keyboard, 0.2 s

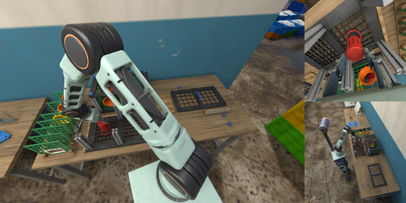R -326 661 390, 4 95 31, -100 1 9, 55. Base. Head -20 50. Camera 817, 0 77 64, 100 0 0

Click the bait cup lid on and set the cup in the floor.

> a1 f18 s1 x13
